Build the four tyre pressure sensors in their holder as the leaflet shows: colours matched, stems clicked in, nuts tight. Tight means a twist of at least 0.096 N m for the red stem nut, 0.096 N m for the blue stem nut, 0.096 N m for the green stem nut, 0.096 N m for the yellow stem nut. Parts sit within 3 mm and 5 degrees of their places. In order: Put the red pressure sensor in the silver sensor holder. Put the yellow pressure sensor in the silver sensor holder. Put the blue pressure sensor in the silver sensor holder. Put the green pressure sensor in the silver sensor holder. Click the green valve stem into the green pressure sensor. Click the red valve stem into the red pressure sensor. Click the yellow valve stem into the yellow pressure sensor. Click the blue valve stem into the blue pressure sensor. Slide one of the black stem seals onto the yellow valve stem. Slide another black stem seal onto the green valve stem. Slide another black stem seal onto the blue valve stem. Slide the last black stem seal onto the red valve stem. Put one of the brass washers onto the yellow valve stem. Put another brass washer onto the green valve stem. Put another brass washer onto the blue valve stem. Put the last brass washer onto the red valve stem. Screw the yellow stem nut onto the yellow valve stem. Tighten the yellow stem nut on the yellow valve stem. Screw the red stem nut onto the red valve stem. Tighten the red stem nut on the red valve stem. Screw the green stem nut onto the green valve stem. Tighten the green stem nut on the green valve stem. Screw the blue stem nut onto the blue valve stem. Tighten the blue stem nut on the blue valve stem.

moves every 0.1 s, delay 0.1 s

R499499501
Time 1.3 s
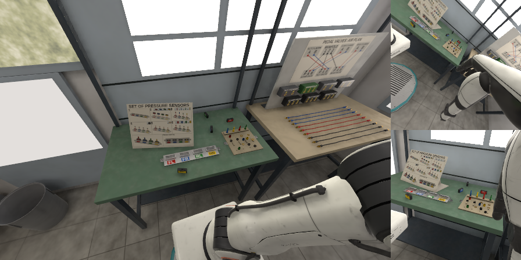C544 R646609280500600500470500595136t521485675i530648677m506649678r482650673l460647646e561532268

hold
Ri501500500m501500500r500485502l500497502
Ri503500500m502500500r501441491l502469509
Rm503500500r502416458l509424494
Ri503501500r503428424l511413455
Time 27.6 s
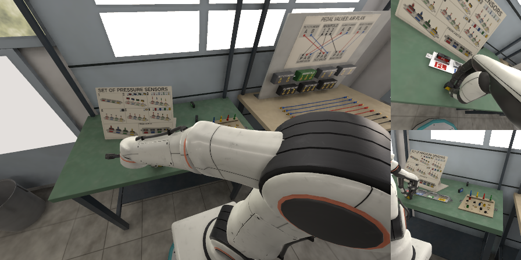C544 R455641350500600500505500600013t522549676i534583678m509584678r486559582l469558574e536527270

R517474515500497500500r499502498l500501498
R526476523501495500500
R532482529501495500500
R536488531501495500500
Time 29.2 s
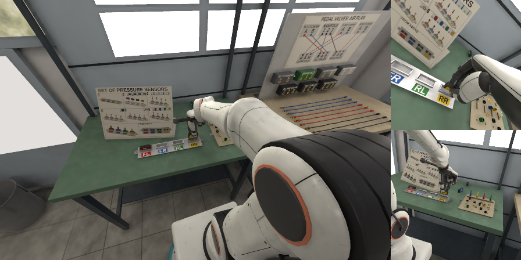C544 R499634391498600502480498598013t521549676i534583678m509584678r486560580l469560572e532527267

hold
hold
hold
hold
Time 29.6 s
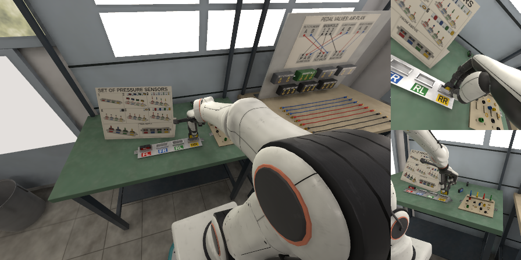C544 R499634391499600502480498598013t521549676i534583678m509584678r486560580l469560572e532527267

hold
Rt502515496
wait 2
R499505498
R499511497
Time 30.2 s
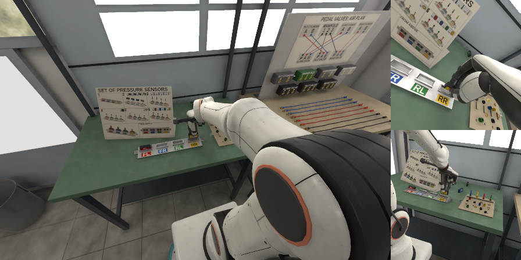C544 R499634391499600502480498598013t522549677i534583678m509584678r486560580l469560572e532527267

R499513498
R500511499
R500510500
R500509500
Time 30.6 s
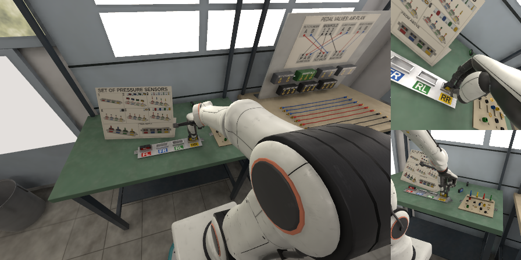C544 R499639390499600502480498598013t522549677i534583678m509584678r486560580l469560572e532527270

hold
R501501499
hold
hold
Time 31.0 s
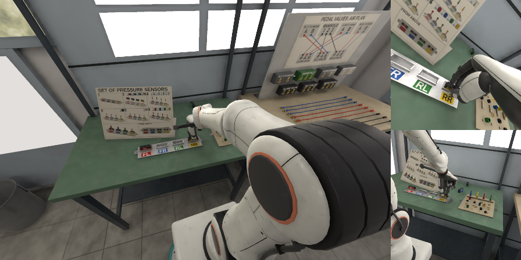C544 R499641390499600502480498598013t522549677i534583678m509584678r486560580l469560572e531527270

Rt502511497i499494498m500494498
Rt501504499i500498499m500498499
Rt500499500i500501500m500501500
Rt500499500i500501500m500501500
Rt500498500i500502500m500502500
Rt500498500i500502500m500502500
Rt500496500i500503500m500504500
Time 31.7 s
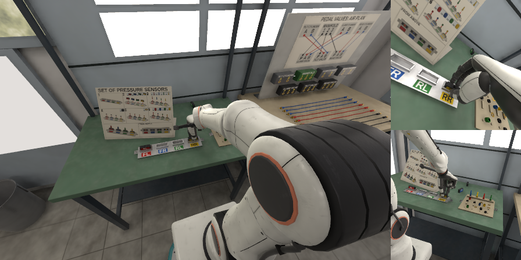C544 R499641390499600502480498598018t522547677i534586678m509587678r486560580l469560572e531527270

Rt500497500i500503500m500502500r500500501l500500501
Rt500499500r500497504l500499502
Rr500497509l501497507
Rr500499506l502495507
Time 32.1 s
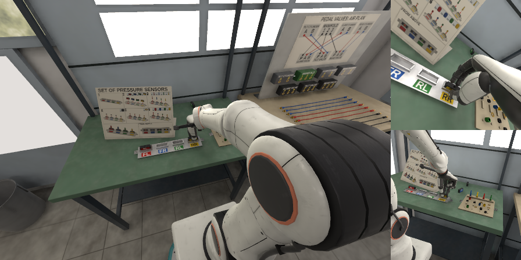C544 R499641390499600502480498598023t521544677i534588678m509589678r486558584l469558575e531527270

Rr500499504l501498507
Rr500500503
Rl500501504
Rr500500503
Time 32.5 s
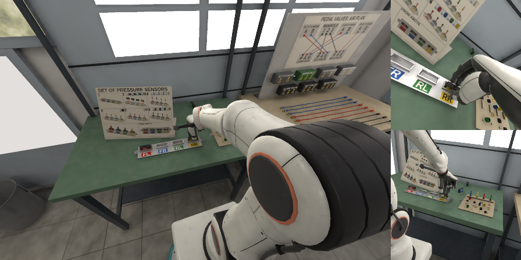C544 R499641390499600502480498598023t522544677i534588678m509589678r486557589l469556582e531527270

R500498500t500498500i500502500m500502500r500500503l501500502
R500489500t500492500i500508500m500507500r500500503
R501479503t500487500i500513500m500513500r500500503
R503474516500503500500t500483500i500517500m500516500
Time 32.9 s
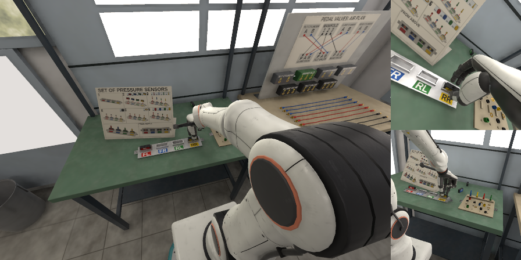C544 R499637391499600502480497598037t521537677i534596678m509596678r486557593l470556584e532527268

R504476532499505500500t500484500i500516500m500516500
R506485546499506500500
R507493553499507500500
R507499554500507500500
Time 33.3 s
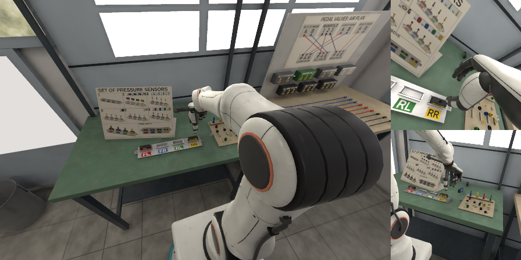C544 R501630409499600500489500599068t521522677i534611678m509611678r486557594l470556584e529527282

R507502553501507500500
R507505551501507500500
R507507548501507499500
R505507537501505499500
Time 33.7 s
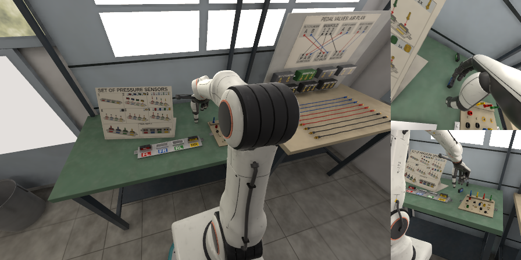C544 R504632431500600499500501600069t521522677i534612678m509612678r486557594l470556584e526532303

R504505525502503500500
R503502513502502500500
hold
hold
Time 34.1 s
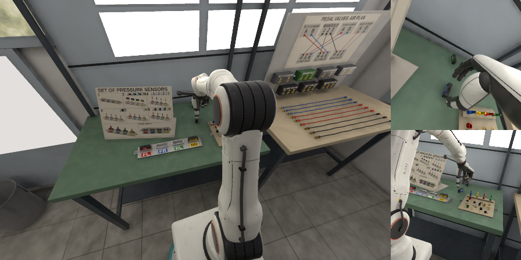C544 R505634438500600499503501600069t521522677i534612678m509612678r486557594l470556584e525535310

hold
hold
hold
R500498499
hold
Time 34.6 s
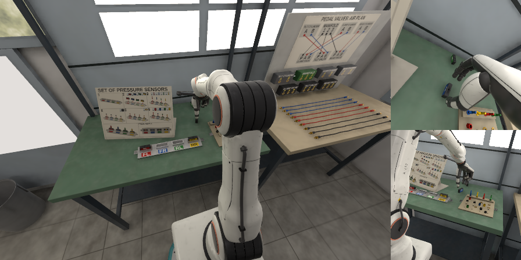C544 R505634438500600500503500600069t521522677i534612678m509612678r486557594l470556584e525535309

hold
R500499499
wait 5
R500505499
R499512499
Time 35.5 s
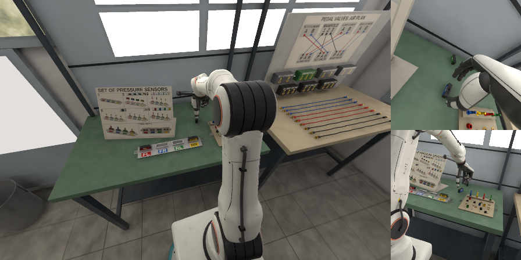C544 R504633438500600500503500600069t521522677i534612678m509612678r486557594l470556584e525535309

R499517498
R500518498
R501516499
R501511499501499500500
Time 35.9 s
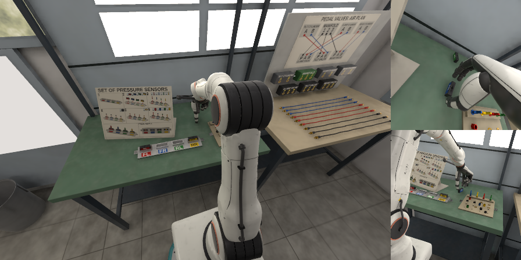C544 R504641438500600499503501600069t521522677i534612678m509612678r486557594l470556584e524536312

R500505499
hold
hold
R501499499t500505500i500497500m500497500
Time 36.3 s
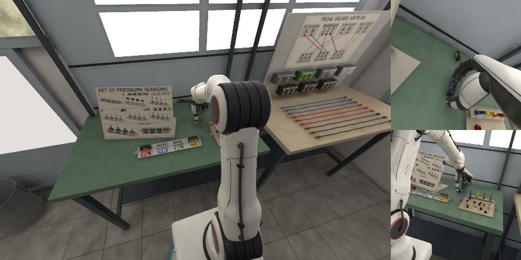C544 R504643438500600500502500600069t521522677i534612678m509612678r486557594l470556584e524536312

Rt500507500i500495500m500495500
Ri500494500m500495500
Rt500505500i500494500m500495500
Rt500504500i500494500m500495500
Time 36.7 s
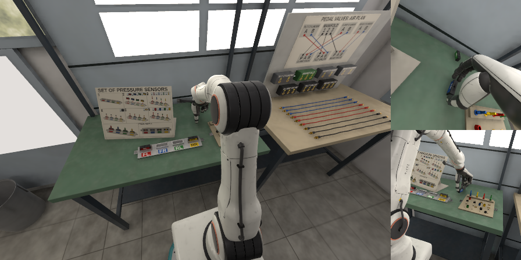C544 R504643438500600500502500600056t522528677i534605678m509606678r486557594l470556584e524536312

Rt500504500i500494500m500495500
Rt500499500i500498500m500499500
Rt500506499i499498499m500498499r500500499
Rt501512498i499496499m500496499r500500496l500500496
Rt501517497i499493499m500493498l501500496
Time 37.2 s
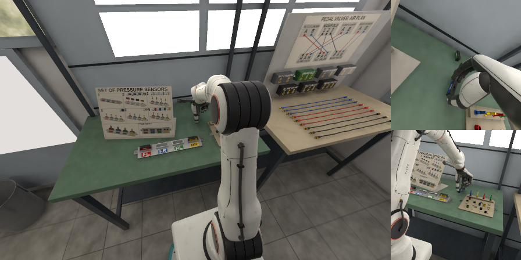C544 R504643438500600500502500600052t521529677i534602678m509603678r486557593l470556584e524536312

Rt501515497i499493499r500500496l501501496
Rt501515497i499491499m499491498r500500496l501501496
Ri499491498r500500496
Rr500501496l500501497
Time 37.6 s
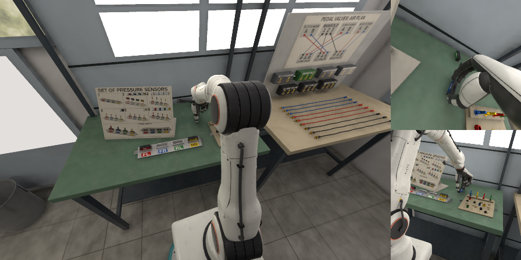C544 R504643438500600500502500600050t522531677i534602678m509603678r486557588l470557578e524536312

Rt500515497r500501496l500501497
R500498499
R500491499500501500500i499494499r500501496l500501497
R499482498500503500500
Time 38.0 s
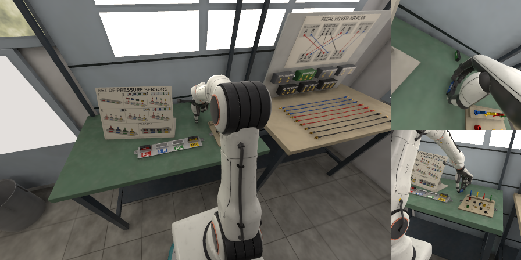C544 R504643438500600500502500600049t522531677i534600678m508603678r486558583l470558575e524536312

R495472493500508500500
R490467487500513500500r499502498l500501499
R484464481500516500500
R480465476500517500500
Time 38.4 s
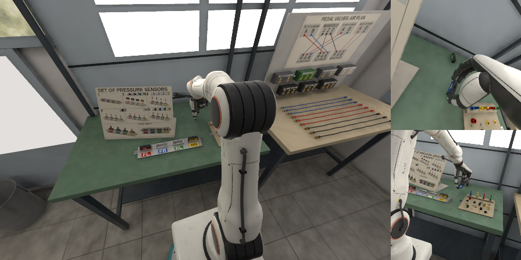C544 R501631434499600501517499599049t522532676i534600678m508603678r486559580l469559573e523533304

R478468472499518499500
R476472470499518499500
R473476468499518500500
R472480466498517500500
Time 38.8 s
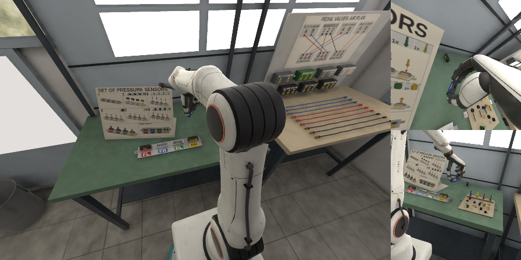C544 R491618423499600502543498590049t522532676i534600678m508603678r486560580l469560573e521530296

R471486464498517499500
R470492464498518499500
R470499463498518500500
R470505463498518500500t499515497m501491497r500501499
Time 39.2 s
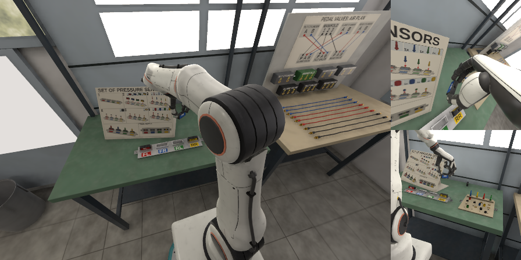C544 R479612408500600503566498575049t522532676i534600678m508603678r486560580l469560573e517530293

R471511463498518500500
R472517465498517500500
R473523467498518500500
R475527469498518500500
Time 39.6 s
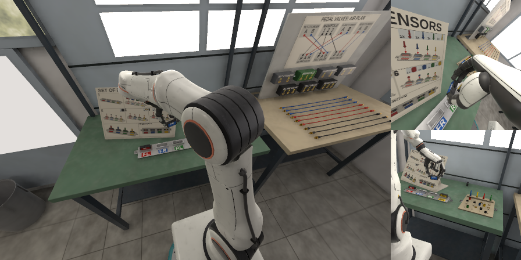C544 R466618392500600503584498555049t521531676i534600678m509603678r486561579l469560572e509532295

R478529473498517500500
R481529475498516501500
R486524482499512501500
R491518487499509500500
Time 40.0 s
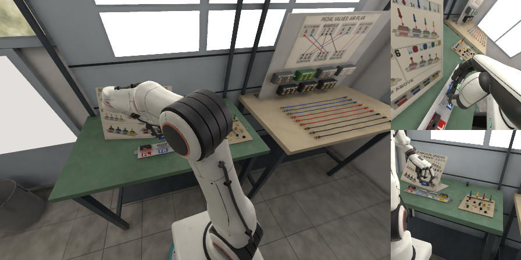C544 R457630381501600503595499532049t521531676i534600678m509603678r486561579l469560572e501536299

R497510493
hold
R501499499499500501500
hold
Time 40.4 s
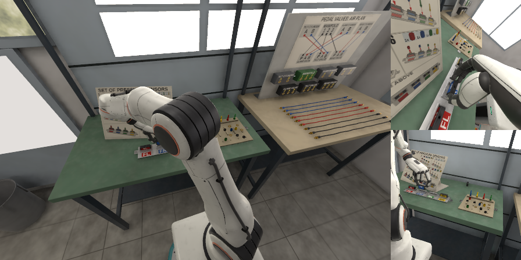C544 R455633379501600502596498527049t521531676i534600678m509603678r486561579l469560572e499537301

hold
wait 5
R502499500
hold
R502499499
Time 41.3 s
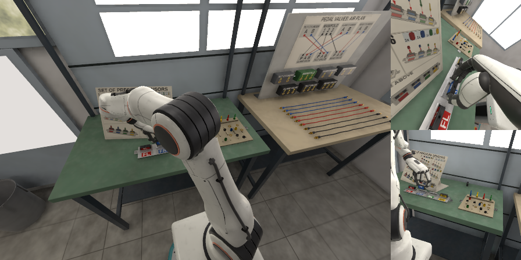C544 R455633379501600501596499526049t521531676i534600678m509603678r486561579l469560572e499537301

hold
hold
hold
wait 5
R501505501500499500500
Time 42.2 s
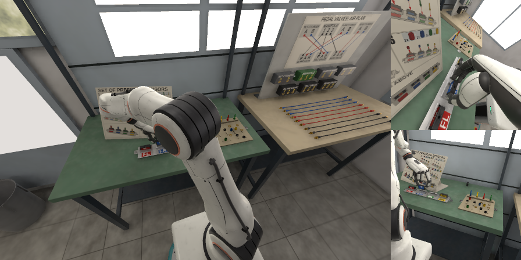C544 R455633379501600501596499526049t521531676i534600678m509603678r486561579l469560572e499537301

R501510501499498500500
R501512500
R501510500500499500500
R502509500
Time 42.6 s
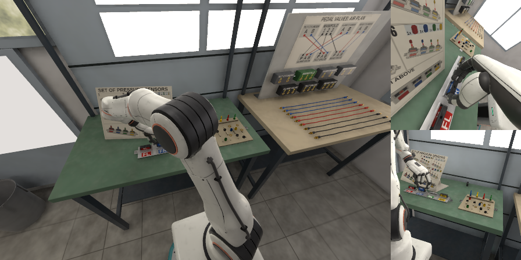C544 R455638379501600500596499528049t521532676i534600678m509603678r486561579l469560572e498538302

R501508499
R501504499
hold
hold
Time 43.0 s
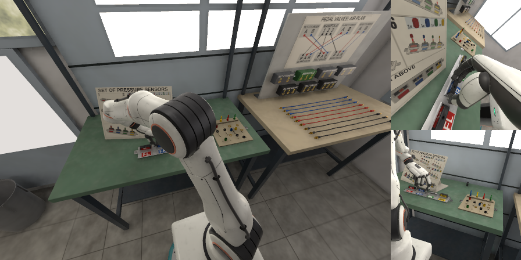C544 R455641379501600501596499529049t521531676i534600678m509603678r486561579l469560572e497539302

Rt500511498i499495499m501493498
Rt500504500i499498500m500498500
R501500500t500499500i500501500m500501500
Rt500499500i500501500m500501500
Rt500498500i500502500m500502500
R502500499t500498500i500503500m500502500
Rt500496500i500505500m500504500
Rm500502500
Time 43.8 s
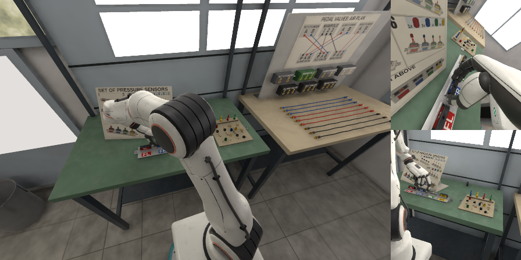C544 R455641379501600501596499529055t521528677i534604678m509606678r486561579l469560572e497539302

Rr500499502l501498503
Rr500499505l500498504
Ri499501500r500495507l501497508
Rr500498508l500499505
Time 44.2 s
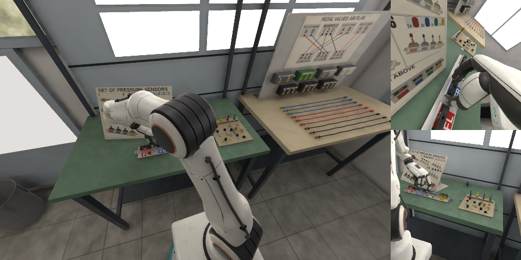C544 R455641379501600501596499529060t521526677i534607678m509608678r486559583l469558576e497539302

Rr500500506l500500504
Rr500501505l501500502
Rr500500503l501500502
R501497499t500503500i500498500m500497500r500499504l501498504
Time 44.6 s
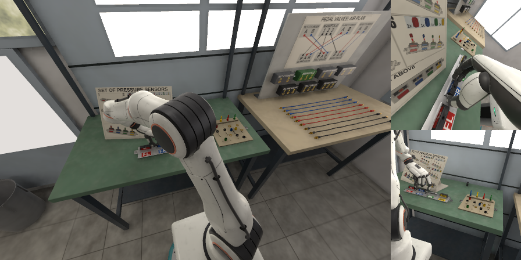C544 R455641379501600501596499529061t521526677i534607678m509608678r486558591l469557581e497539302

R501488500t500509500i500492500m500491500
R504479502500498500500t500502500i500499500m500499500
R517478511501493500500t500506499i500498500m500497499r500500498l501500499
R531481522502487501500t501512498i500495499m500495498r500500496l501501496
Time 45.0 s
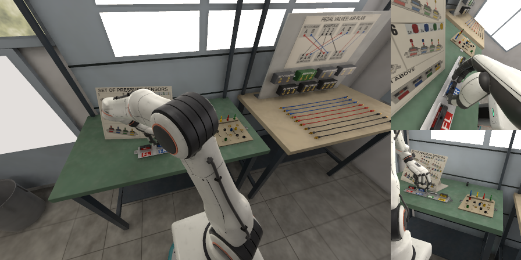C544 R457635380501600501595499531052t521530677i534603678m509603678r486557594l470555585e501536300

R540482528502485501500t501516497i499491499m500491498r500500496
R542481531502485501500t500500501i500497501m500497501r500500502l500500502
R540480533502487501500i500502500m500502501
R537478535502488501500t500499501i500499500m500500501r500500501l500500502
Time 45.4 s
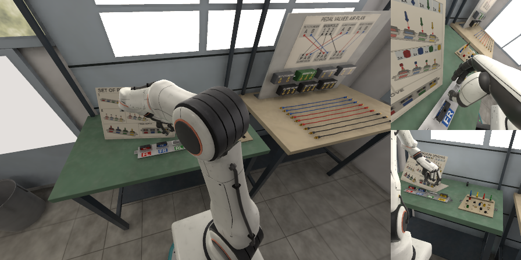C544 R473628393499600503586500551036t522540676i533598678m509597677r486557592l470556583e513531296

R533478538503489501500t500499500i500498500r500500501l500500501
R529480542503490501500t500504499i500497500m500497499r500500499l500500499
R524485546503491501500t499498500m500499500r500500501l500500501
R521490550503492501500
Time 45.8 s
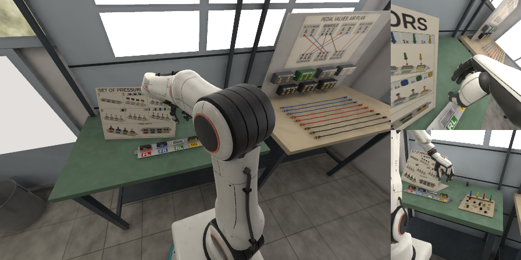C544 R486619411496600504576501565036t522539676i533597678m509596677r486557593l469555584e517531298

R517496552503493501500
R514500553504495501500l501500500
R512505553504496502500
R510508553503497502500
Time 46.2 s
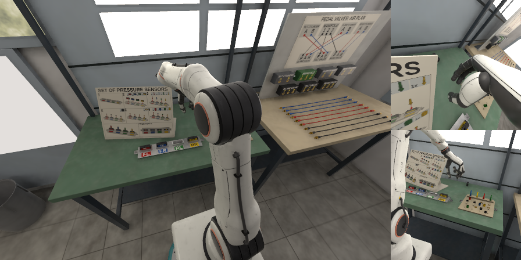C544 R492618434494600505569500572038t521537676i533596678m509596678r486557594l470556585e516537311

R509511553503498502500
R507514552
R506516552504501502500
R505517551504502502500
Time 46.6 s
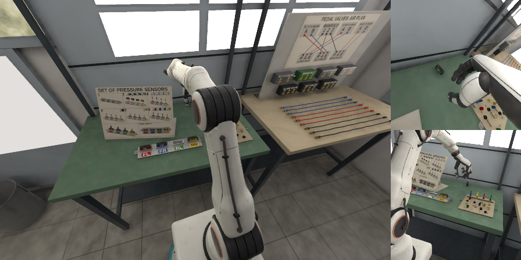C544 R495624457492599506567501574038t521537676i533596678m509596678r486557594l470556585e514549329

R505518548503503502500
R505518545503504502500
R504516536503504501500
R502511525503503501500
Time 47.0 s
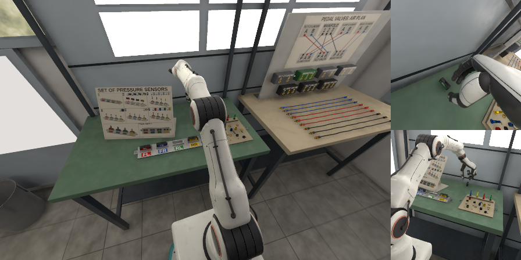C544 R497631477489599509571501571038t521537676i533596678m509596678r486557594l470556585e512569346

R500505513
hold
hold
R500499500
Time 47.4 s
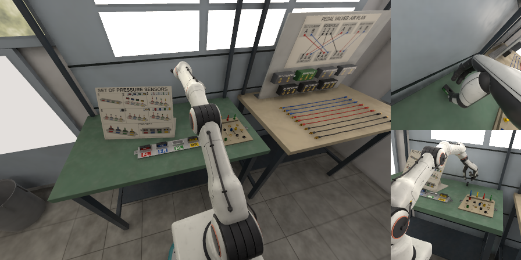C544 R497633482489599511572501570038t521537676i533596678m509596678r486557594l470556585e511573348

hold
hold
hold
hold
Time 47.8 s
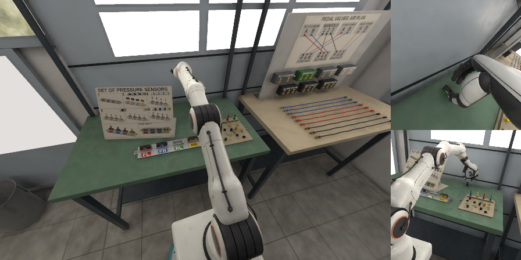C544 R497634482489599511572500570038t521537676i533596678m509596678r486557594l470556585e511574348

hold
R500499498
hold
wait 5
R500505499
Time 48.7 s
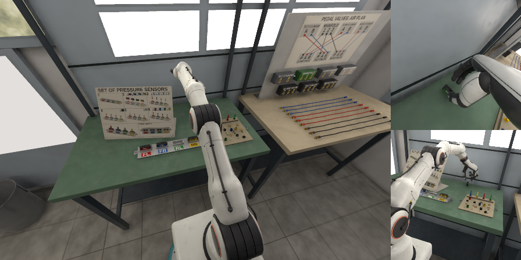C544 R497634482489599511572500569038t521537676i533596678m509596678r486557594l470556585e511573348

R499512499
R499517499
R500517499
R500515498
